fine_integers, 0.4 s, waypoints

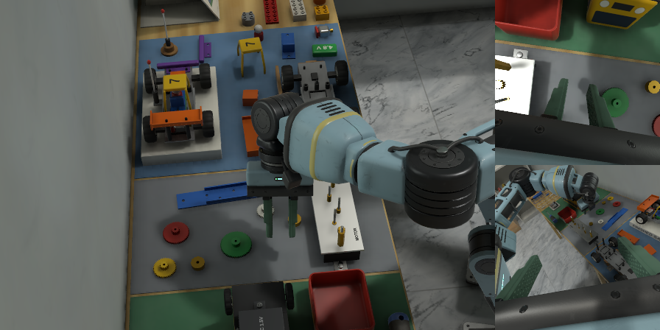R 409 -38 1157, 15 87 -48, 97 -22 -10, 110. L 538 435 844, -9 44 -89, 98 21 1, 28. Base. Camera 373 1171 1887, 18 -63 -75, -97 -23 -5
40864,-3798,115696,-17792,-13398,-9594,11000,53788,43489,84426,-17333,-21406,-4183,2800,0,0,0

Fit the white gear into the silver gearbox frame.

40869,-3797,115699,-17789,-13398,-9596,11000,56858,38658,84690,-22275,-17125,-5380,2800,2,0,0
